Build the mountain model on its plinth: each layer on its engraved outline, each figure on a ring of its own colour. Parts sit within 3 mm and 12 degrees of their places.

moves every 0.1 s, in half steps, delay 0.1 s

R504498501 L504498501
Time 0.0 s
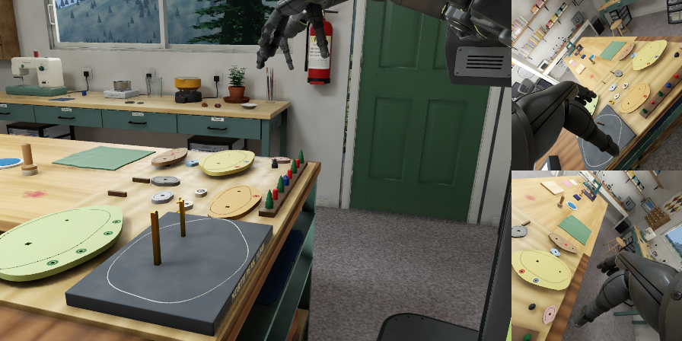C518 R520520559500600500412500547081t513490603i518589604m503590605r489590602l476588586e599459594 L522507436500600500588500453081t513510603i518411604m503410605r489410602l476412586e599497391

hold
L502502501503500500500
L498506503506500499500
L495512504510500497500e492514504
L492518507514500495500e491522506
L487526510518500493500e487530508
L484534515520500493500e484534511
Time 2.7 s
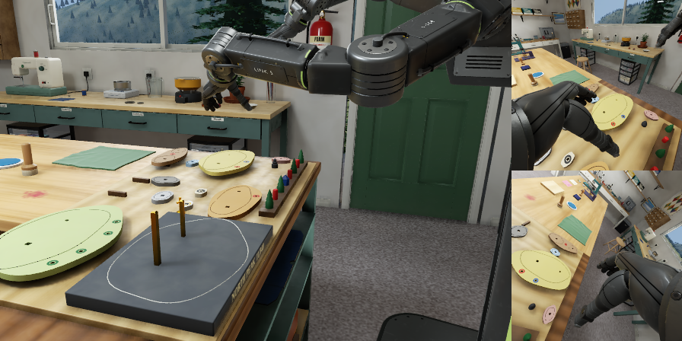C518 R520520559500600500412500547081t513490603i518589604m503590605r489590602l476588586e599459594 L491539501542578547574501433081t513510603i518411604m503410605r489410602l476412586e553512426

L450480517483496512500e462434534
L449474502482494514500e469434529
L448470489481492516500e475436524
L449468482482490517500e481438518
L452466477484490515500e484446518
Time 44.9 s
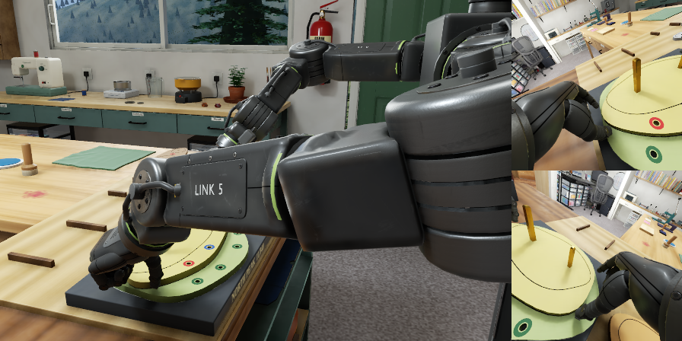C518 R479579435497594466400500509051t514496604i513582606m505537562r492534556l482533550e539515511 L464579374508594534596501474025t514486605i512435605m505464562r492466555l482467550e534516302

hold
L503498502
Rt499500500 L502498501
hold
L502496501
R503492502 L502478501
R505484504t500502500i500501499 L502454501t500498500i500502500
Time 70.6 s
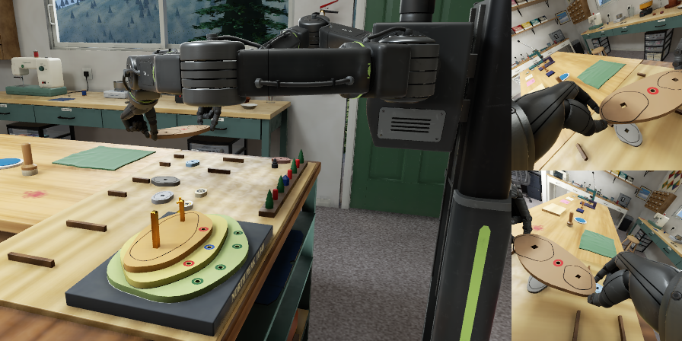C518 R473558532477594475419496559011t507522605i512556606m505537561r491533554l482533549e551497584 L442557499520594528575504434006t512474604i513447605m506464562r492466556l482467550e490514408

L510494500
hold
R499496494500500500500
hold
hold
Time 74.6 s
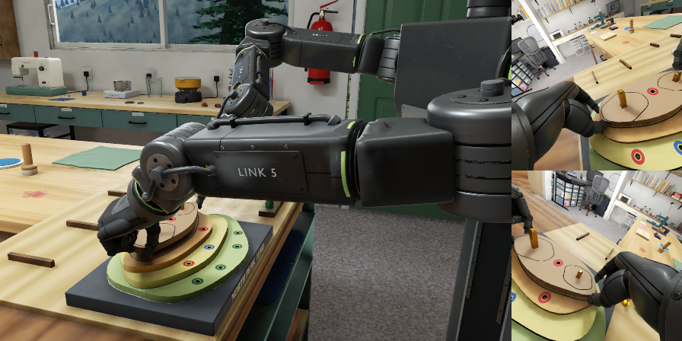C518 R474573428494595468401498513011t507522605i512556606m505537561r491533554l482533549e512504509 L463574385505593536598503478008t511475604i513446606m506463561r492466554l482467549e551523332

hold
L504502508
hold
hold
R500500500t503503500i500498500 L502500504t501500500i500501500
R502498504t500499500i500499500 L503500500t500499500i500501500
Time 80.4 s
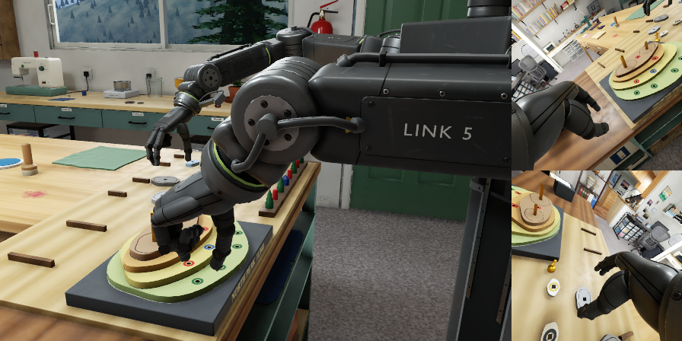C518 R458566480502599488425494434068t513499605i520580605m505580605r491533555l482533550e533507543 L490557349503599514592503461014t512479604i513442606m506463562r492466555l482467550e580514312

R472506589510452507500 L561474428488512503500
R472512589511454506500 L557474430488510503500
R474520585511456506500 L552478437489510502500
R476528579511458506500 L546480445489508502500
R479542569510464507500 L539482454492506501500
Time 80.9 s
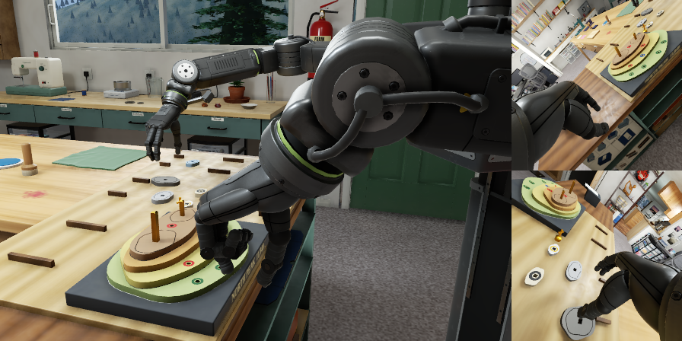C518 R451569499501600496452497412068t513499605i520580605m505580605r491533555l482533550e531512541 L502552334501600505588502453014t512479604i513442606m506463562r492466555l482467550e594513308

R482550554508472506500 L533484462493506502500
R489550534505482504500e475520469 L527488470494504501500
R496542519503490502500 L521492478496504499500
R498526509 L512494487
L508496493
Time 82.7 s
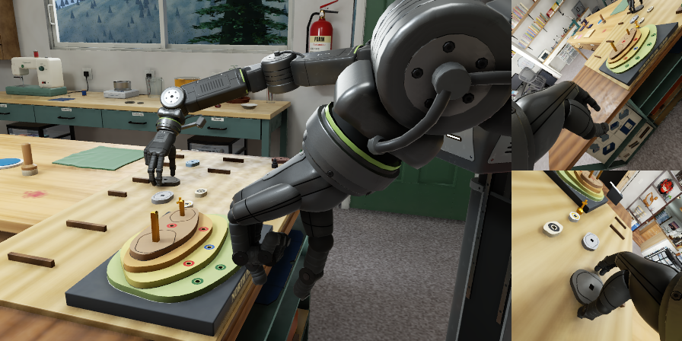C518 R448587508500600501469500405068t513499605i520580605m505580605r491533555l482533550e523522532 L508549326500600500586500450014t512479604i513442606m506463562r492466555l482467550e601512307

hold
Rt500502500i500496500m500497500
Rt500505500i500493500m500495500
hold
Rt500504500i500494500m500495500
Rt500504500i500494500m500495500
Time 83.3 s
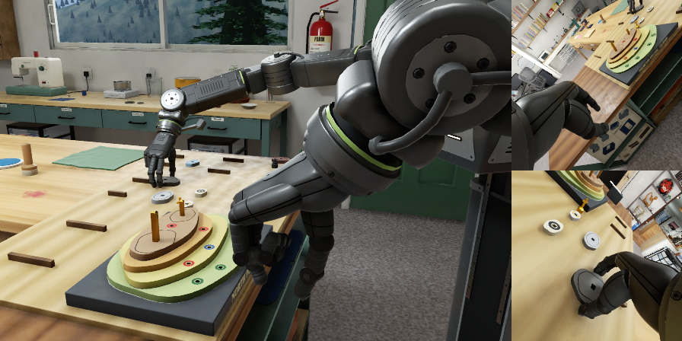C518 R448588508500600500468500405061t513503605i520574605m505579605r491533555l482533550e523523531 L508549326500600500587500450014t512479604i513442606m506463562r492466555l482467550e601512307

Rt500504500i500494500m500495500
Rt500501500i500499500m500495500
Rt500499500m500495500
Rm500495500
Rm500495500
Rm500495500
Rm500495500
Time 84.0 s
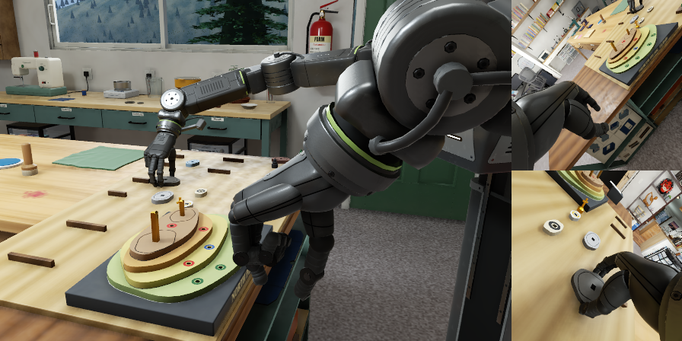C518 R448588508500600500468500405056t513504605i520571605m505573605r491533555l482533550e523523531 L509549326500600500587500450014t512479604i513442606m506463562r492466555l482467550e601512307

Rm500495500
hold
Rm500495500
Rt500503500i500498500m500499500
Rt500506500i500497500m500499500r500501498l501500499
Rm500498500r500500498l501500498
Ri500497500r500500497
Rm500497500r500500498l500500498
hold
Rr500501499l500501499
hold
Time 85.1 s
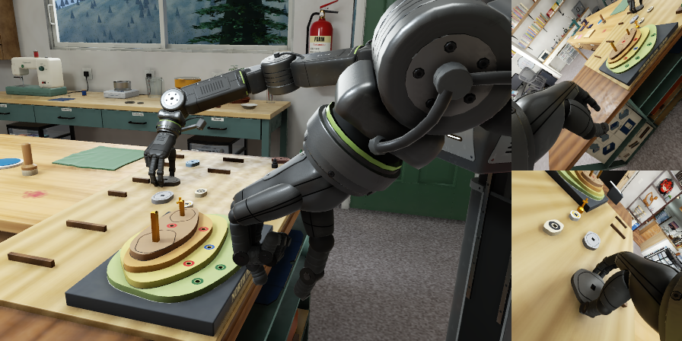C518 R448588508500600500468500405053t512505604i520570605m505571605r492534552l482533547e523523531 L509549326500600500587500450014t512479604i513442606m506463562r492466555l482467550e601512307

R502490501
R502472501
R504440495500502500500
R506408485500506500500
R511386468500514500500e520440530 Le497502500
R512380447500522500500
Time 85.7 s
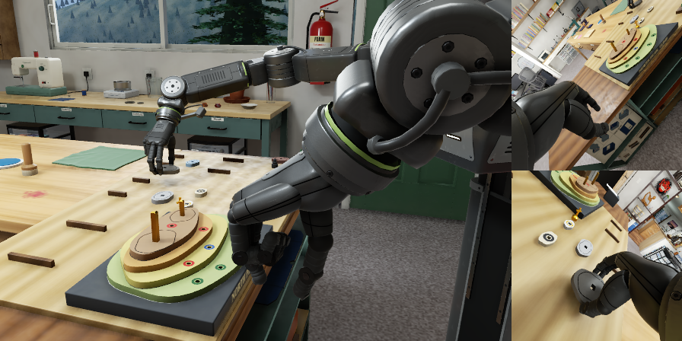C518 R448578507500600501466501406053t512505604i520570605m505571605r492534552l482534547e525519534 L508549326500600500586500450014t512479604i513442606m506463562r492466555l482467550e601512307

R517392423498530499500e514460518 Le497494500
R520412403498538499500e515448514
R521432391497544500500
R523452382497546500500
R523470378497548500500
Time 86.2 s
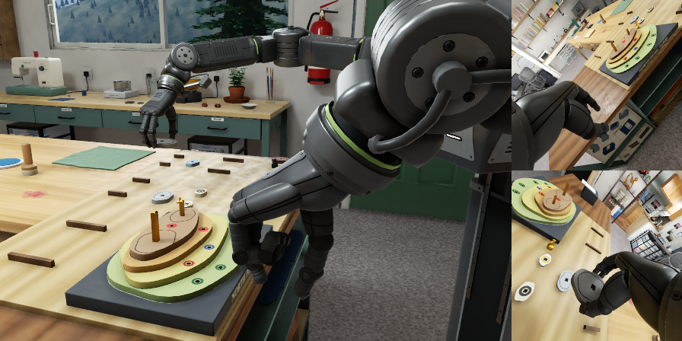C518 R451558488500600501443501418053t512505604i520570605m505571605r492534552l482534547e529507539 L508549326500600500586500450014t512479604i513442606m506463562r492466555l482467550e601511307

R523484378497548500500e476452462
R523492378497548500500
R522496380497548500500
R522496380497548500500 L502498501
R522496380497550500500
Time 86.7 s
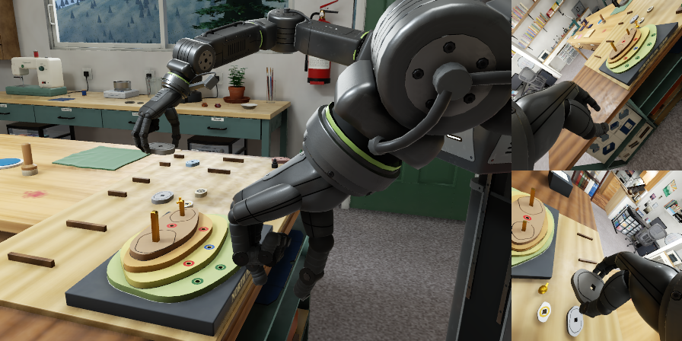C518 R455555462500600501418501442053t512505604i520569605m505571605r492534552l482534547e525496531 L508549326500600500587500450014t512479604i513442606m506463562r492466555l482467550e601512307

R522498380497550500500
R522498380497548500500e457470391
R522498380499548502500
R522498380499548502500
R522498380499550502500
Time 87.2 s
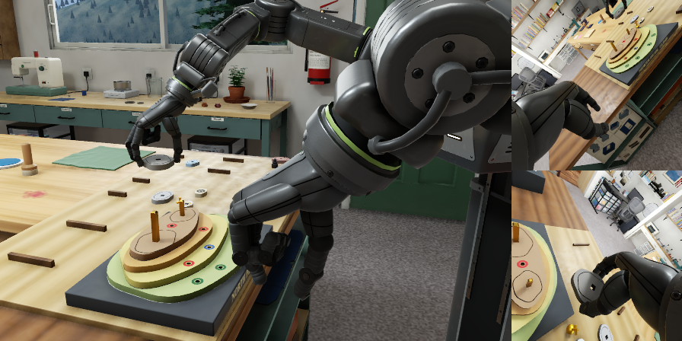C518 R460555436501600500403501475053t512505604i520569605m505571605r492534552l482534547e515489510 L508549326500600500587500450014t512479604i513442606m506463562r492466555l482467550e601511307

R524500381499548502500e482496357
R523500382499548502500t501505500i499497500r500500499l500500499e491502354
R522502387499546502500e501510354
R522504397499542502500
R520504410497536500500
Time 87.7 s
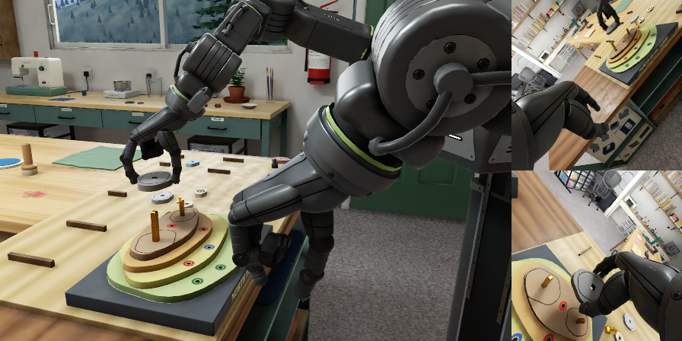C518 R464556410500600500401500511053t513505604i520569605m505571605r492534551l482534546e512489480 L508549326500600500587500450014t512479604i513442606m506463562r492466555l482467550e601511307

R515506429497528500500e517520400
R511508448499522502500e516522425
R507508468499514502500e510522450
R506506485
hold
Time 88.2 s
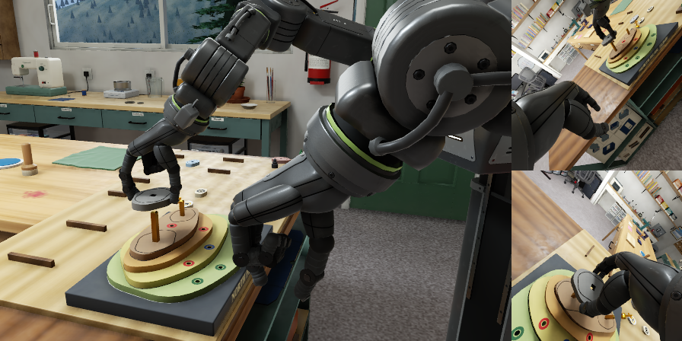C518 R466557396500600499404500529053t513505604i520569605m505571605r492534551l482534546e515493461 L508549326500600500587500450014t512479604i513442606m506463562r492466555l482467550e601511307

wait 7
R502498504
hold
Rt499505500
hold
hold
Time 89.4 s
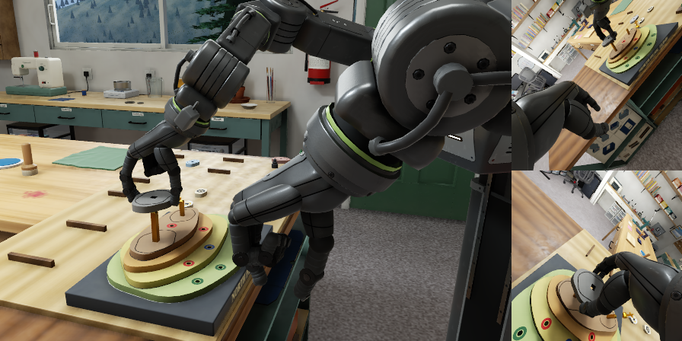C518 R466558396500600499404500529053t513505604i520569605m505571605r492534551l482534546e515494460 L508549326500600500587500450014t512479604i513442606m506463562r492466555l482467550e601511307

R500502503503498500500
R499506504504496501500e497516498
R500514503e494526498
R500518503e494526501
R500522503e493532500
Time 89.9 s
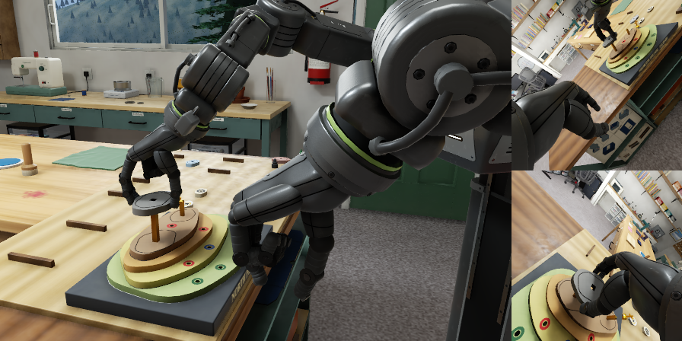C518 R466559396500600501404499528053t512505604i520569605m505571605r492534551l482534546e514495460 L508549326500600500587500450014t512479604i513442606m506463562r492466555l482467550e601511307

R503528502e494532498
R503538502e493542500
R502548504e493548500
R500546503e494548501
R500538503e496544499
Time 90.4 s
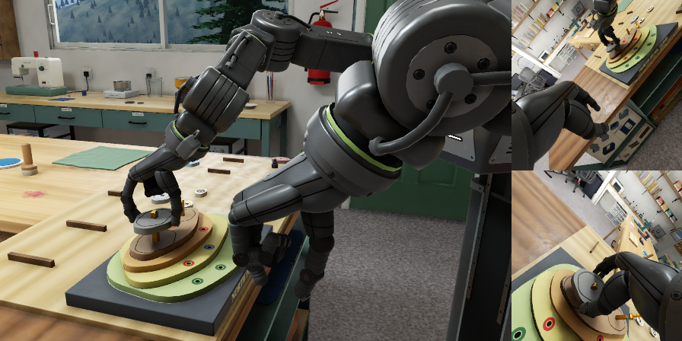C518 R466567396500600501404499527053t512504604i520569605m505570605r492534551l482534546e513503461 L508549326500600500587500450014t512479604i513442606m506463562r492466555l482467550e601511307

R500530503e498534496
R502522504e499522494
R502514504
hold
hold
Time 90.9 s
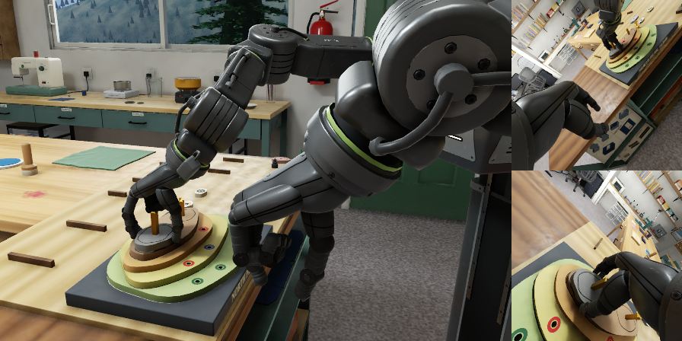C518 R466573397499600501404499527053t512504604i520569605m505570605r492534551l482534546e512509461 L508549326500600500587500450014t512479604i513442606m506463562r492466555l482467550e601511307

hold
R502498501t500504500i500498500
R502496501t500501500i500499500m500499500
Rt500499500i500501500m500501500
Rt500499500i500502500m500502500
Rt500498500i500502500m500503500
R502494504t500497500i500503500m500503500
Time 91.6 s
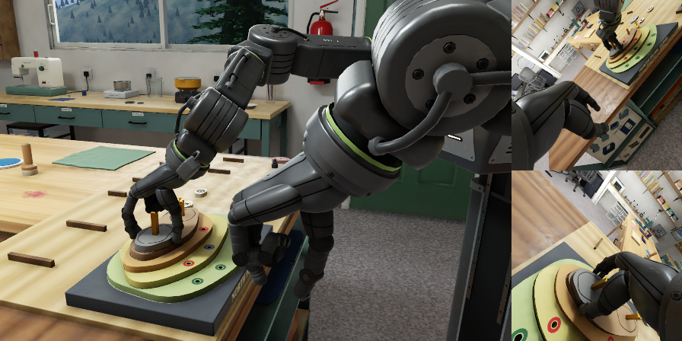C518 R466573396499600501404499527055t512503604i520570605m505571605r492534551l482534546e512509461 L508549326500600500586500450014t512479604i513442606m506463562r492466555l482467550e601511307

R500476510t500497500i500503500m500503500e501478506
R499456522t500504500i500501500m500499500r500500505l501499504e501452516
R492444554500498500500t500507500i500498500m500497500r500500504e497426540
R489444589500496500500t500503500i500499500m500499500r500500504e499408569
R485454618t500503500i500499500m500499500e497420595
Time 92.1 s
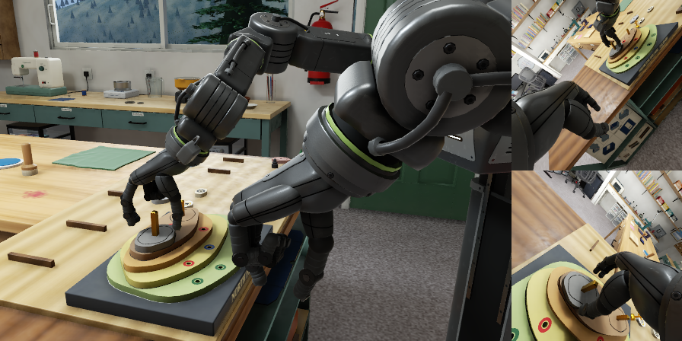C518 R465567400499600500404499527056t512504604i520572605m505573605r492534554l482533549e512502464 L508549326500600500586500450014t512479604i513442606m506463562r492466555l482467550e601511307

R481468633500496497500t500501500i500501500m500501500e496444612
R479480639500496497500t500501500e499466619
R478488640501496498500e504480622
R481494640501496498500
R481496640501496498500
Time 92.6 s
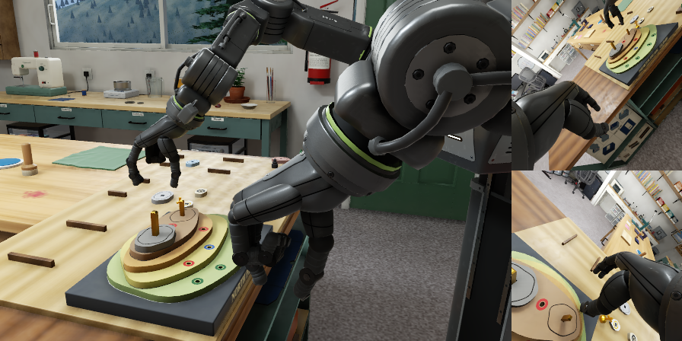C518 R461560426499600500403499524054t512506604i520572605m505573605r492534555l482533550e511489488 L508549326500600500586500450014t512479604i513442606m506463562r492466555l482467550e601511307

R479502639501494498500
R479508639
R479518636500496500500
R480528634500496500500e531544603
R481542626500496500500e530550590
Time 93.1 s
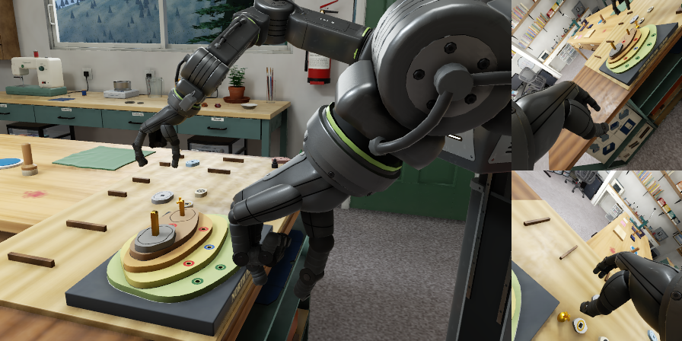C518 R456561456500600500402500520054t512506604i520572605m505573605r492534555l482533550e516491513 L508549326500600500586500450014t512479604i513442606m506463562r492466555l482467550e601511307

R484556612500496500500e528556576
R488566586
R491568558e509552529
R495560534e502546514
R498546516e498536503
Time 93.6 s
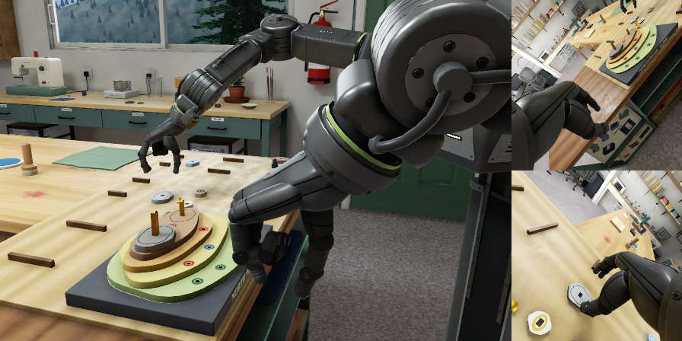C518 R452573478500600500402500518054t512506604i520572605m505573605r492534555l482533550e521502528 L508549326500600500587500450014t512479604i513442606m506463562r492466555l482467550e601511307

R502528507e499520502
Re497512498
hold
R502500501
hold
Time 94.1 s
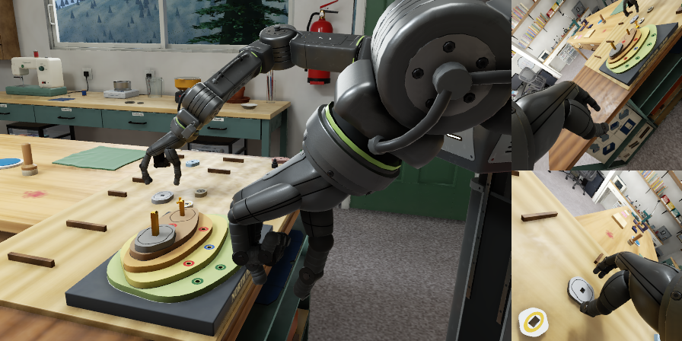C518 R452579480500600500402500518054t512506604i520572605m505573605r492534555l482533550e521506529 L508549326500600500586500450014t512479604i513442606m506463562r492466555l482467550e601511307

hold
hold
hold
hold
R501498498
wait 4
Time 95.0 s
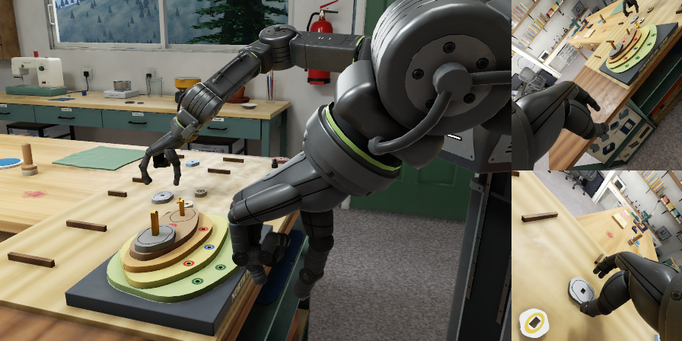C518 R452579479500600500402500518054t512506604i520572605m505573605r492534555l482533550e521507529 L508549326500600500586500450014t512479604i513442606m506463562r492466555l482467550e601511307

R502514501500498500500
R500530500
R500538500
R500536500
R503530500
R503524500
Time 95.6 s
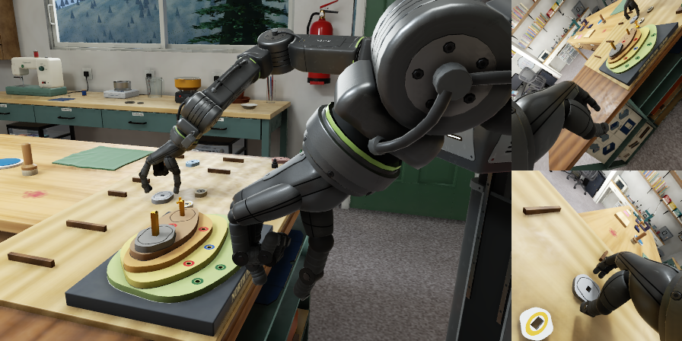C518 R452585479500600500401500517054t512506604i520572605m505573605r492534555l482533550e520509528 L508549326500600500587500450014t512479604i513442606m506463562r492466555l482467550e601511307

hold
R502506501
hold
Rt500503500i500497500m500497500
Rt500506500i500495500m500495500
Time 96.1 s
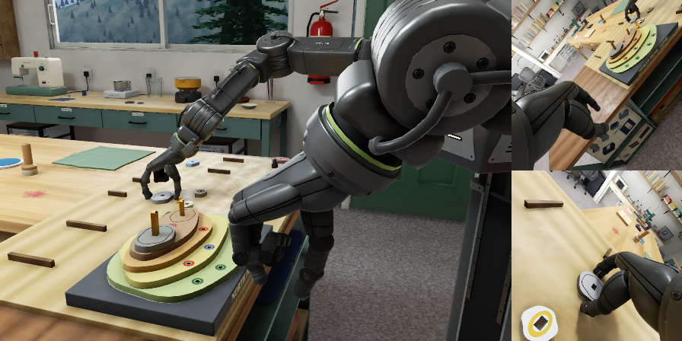C518 R452588479500600500401500517054t512506604i520572605m505573605r492534555l482533550e520511527 L508549326500600500587500450014t512479604i513442606m506463562r492466555l482467550e601511307

Ri500495500
Rt500505500i500495500m500495500
Rt500504500i500495500m500495500
Rt500504500i500495500m500495500
Ri500495500m500495500
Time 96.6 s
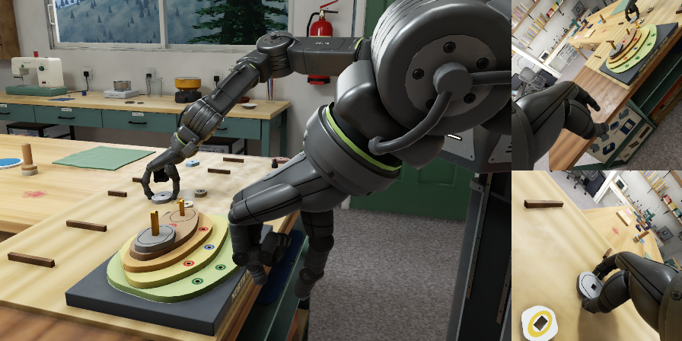C518 R452588479500600500401500517042t512512604i520565605m505567605r492534555l482533550e520511527 L508549326500600500587500450014t512479604i513442606m506463562r492466555l482467550e601511307

Rt500499500i500501500m500495500
Ri500501500m500495500
Rt500501500i500499500m500499500
R502500501t501506500i500496500m500498500r500500499l500500499
Rr500500498l500500498
Rm500498499
Rr500500498l500500498
Rt500505499r500500498
Rl500501499
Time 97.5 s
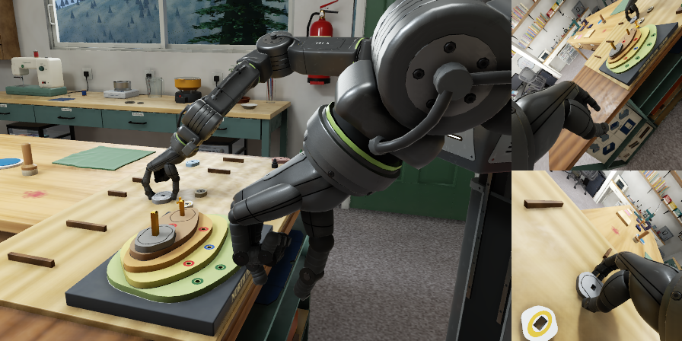C518 R452588479500600500401500517039t513513605i520564606m505564605r492534553l482533548e520511527 L508549326500600500587500450014t512479604i513442606m506463562r492466555l482467550e601511307

hold
hold
R502482501
R503462500
R503428492e505464504
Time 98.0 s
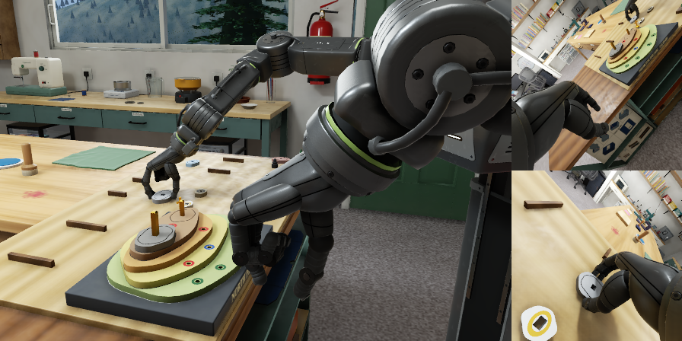C518 R452587479500600500401500517039t512513604i520564606m505564605r492534552l482534547e520511528 L508549326500600500587500450014t512479604i513442606m506463562r492466555l482467550e601511307

R506404482
R509390462
R513390442
R518404419e481454456
R520420400e472456437
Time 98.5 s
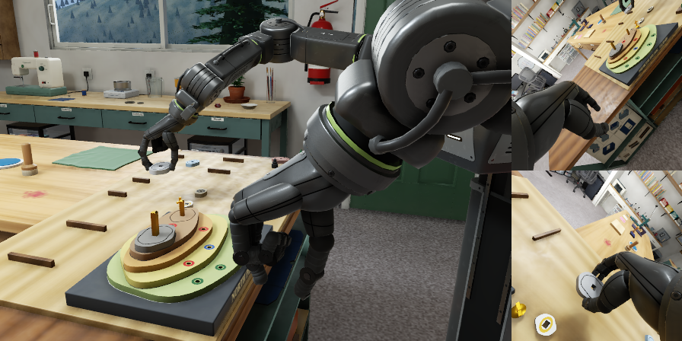C518 R453567472499600500401499517039t512513604i520564606m505564605r492534552l482534547e521502528 L508549326500600500587500450014t512479604i513442606m506463562r492466555l482467550e601512307

R522440387e467462423
R523454378e465468409
R524470373e469464397
R525482372e473464385
R525490372e480462376
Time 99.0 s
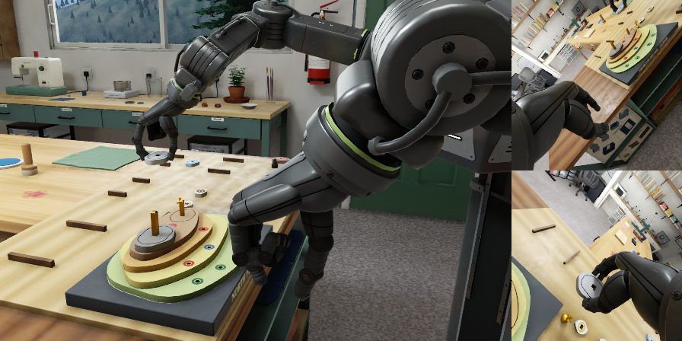C518 R457556446500600500401500517039t512513604i520564606m505564605r492534552l482534547e514494511 L508549326500600500587500450014t512479604i513442606m506463562r492466555l482467550e601511307

R525496372500502500500e486476375
R525498369e492488377
R525500372e500490373
R525502376497500500500e507494376
R524502383
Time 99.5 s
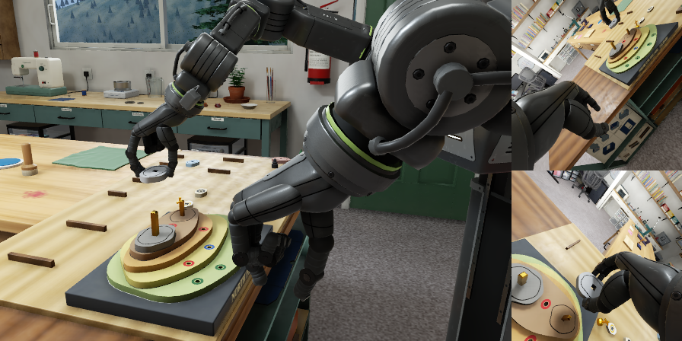C518 R462555418500600501402500518039t512513604i520564606m505564605r492534552l482534547e512488485 L508549326500600500587500450014t512479604i513442606m506463562r492466555l482467550e601511307

R521504398
R519506414
R512508437499500502500
R511510456
R507506478
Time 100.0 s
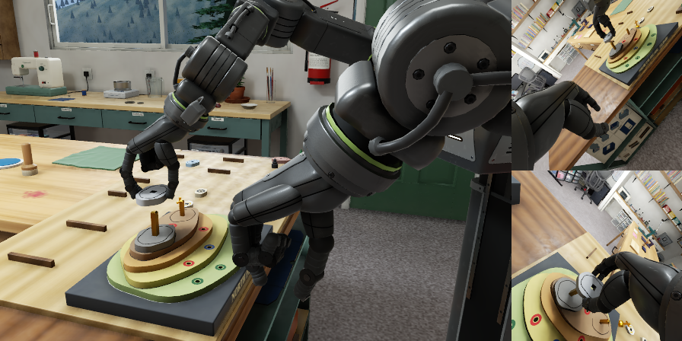C518 R466557398500600500402500518039t512513604i520564606m505564605r492534552l482534547e514491465 L508549326500600500587500450014t512479604i513442606m506463562r492466555l482467550e601511307

R504502491
hold
hold
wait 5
R501498506t501505500m500498500r500501499l500500499
hold
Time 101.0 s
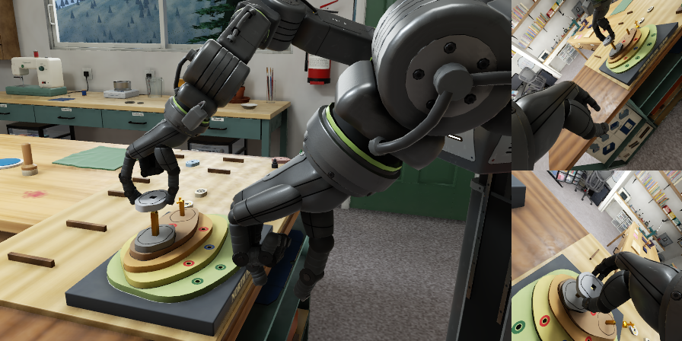C518 R466557396500600500402500518039t512513604i520564606m505564605r492534552l482534547e514493462 L508549326500600500587500450014t512479604i513442606m506463562r492466555l482467550e601511307

hold
hold
R502502504496502502500
R502504507493504502500
R502510507
R502514504
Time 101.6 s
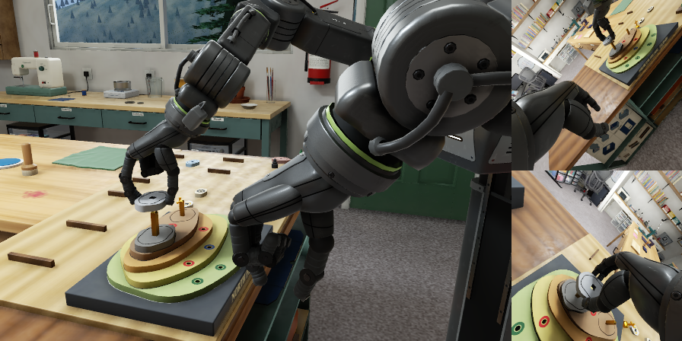C518 R466558396499600498402499519039t513513605i520564606m505564605r492535551l482534546e514493463 L508549326500600500586500450014t512479604i513442606m506463562r492466555l482467550e601511307

R502518504
R502520501
R500530503
R500538503
R502540504
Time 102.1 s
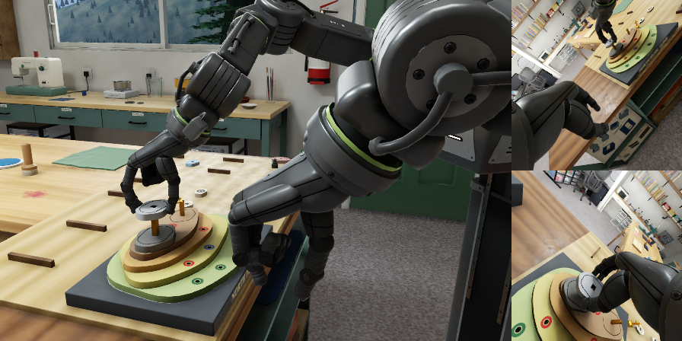C518 R466562396499600497402499520039t513513605i520564606m505564605r492535551l482534546e513495463 L509549326500600500587500450014t512479604i513442606m506463562r492466555l482467550e601511307

R502534504
R502528504
R500522503
hold
hold
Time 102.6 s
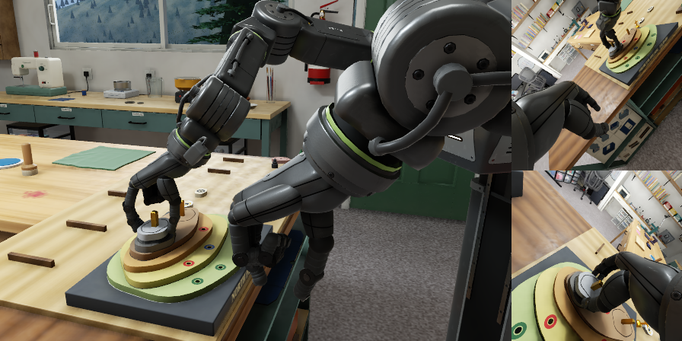C518 R466569396499600497402500520039t513512605i520564606m505564605r492535551l482534546e513499462 L508549326500600500586500450014t512479604i513442606m506463562r492466555l482467550e601511307

hold
hold
Rt500503500i500499500m500499500
Rt500501500i500501500m500500501
Rt500499500m500501500
R503498502t500498500i500502500m500502500
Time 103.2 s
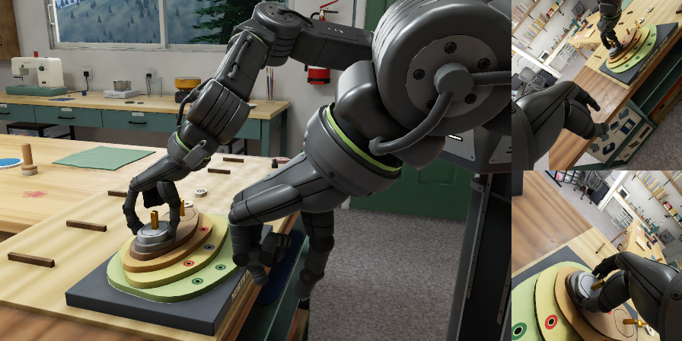C518 R466570396499600497402499520040t513512605i520564606m505563605r492535551l482534546e513500462 L508549326500600500587500450014t512479604i513442606m506463562r492466555l482467550e601511307

Rt500498500i500503500m500503500
R502494504t500497500i500503500m500504500
R502478511t500498500i500503500m500504500
R502462524499502502500t500499500i500503500r500500501l500500501
R500456557t500501500i500501500r500500502l500499502
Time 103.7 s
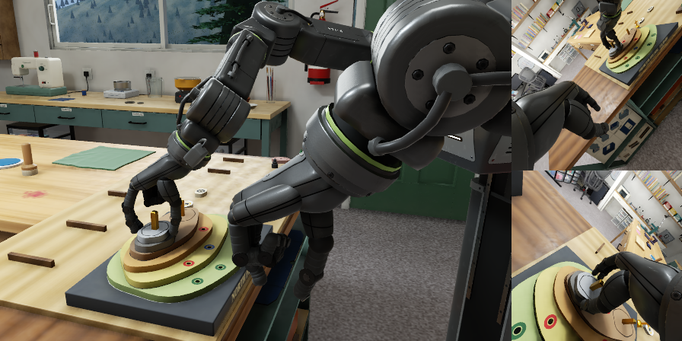C518 R466569397499600497402499520046t513509605i520568606m505567605r492535551l482534546e513499462 L508549326500600500586500450014t512479604i513442606m506463562r492466555l482467550e601511307

R498458590500504500500l501499502
R497468618501504498500r500500502l501499502e492460601
R497478632501504498500r500500502e498462610
R497486638501504498500l500500502e504468615
R496490639501504498500e508478616
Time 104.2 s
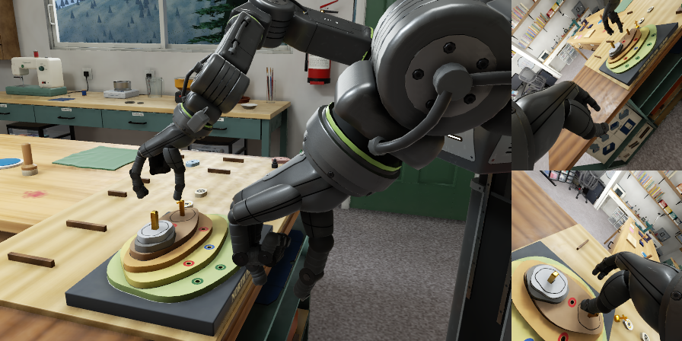C518 R465562415498600497402499522047t513510605i520569606m505569605r492535554l482533548e511491480 L508549326500600500586500450014t512479604i513442606m506463562r492466555l482467550e601511307

R498494640501506498500r500499501e514486615
R498498640e521492613
R498498640502506497500
R496500639
R496500639502504497500
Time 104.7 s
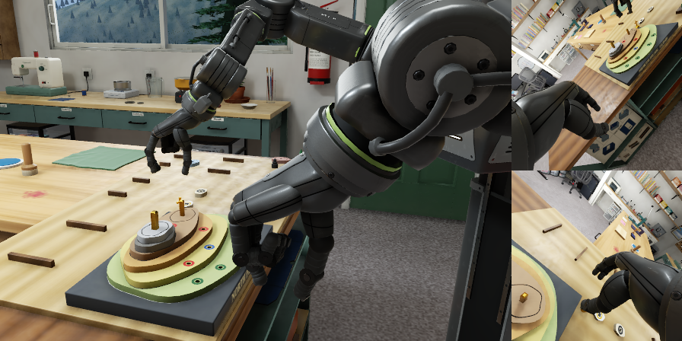C518 R464560444498600497403499525047t513510605i520569606m505569605r492534555l482533550e515487505 L508549326500600500586500450014t512479604i513442606m506463562r492466555l482467550e601511307

R496500639501504498500
R499500639501506498500
R497500638e557536605
R497500638503506500500e560550600
R497502638
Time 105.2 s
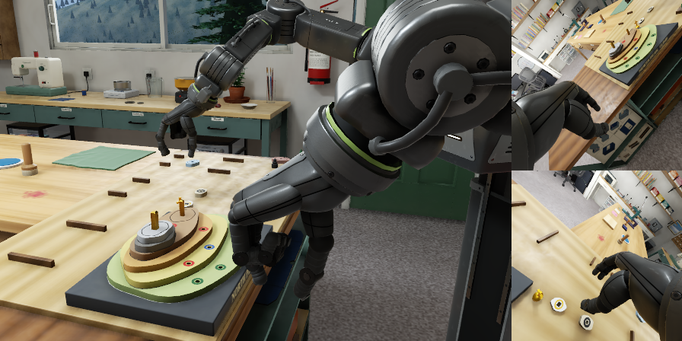C518 R463560474499600498404500528047t513510605i520569606m505569605r492534555l482533550e525491530 L508549326500600500586500450014t512479604i513442606m506463562r492466555l482467550e601511307

R497500638503506500500
R497500638e569548571
R497500638500506500500
R497502638
R497504638502506501500
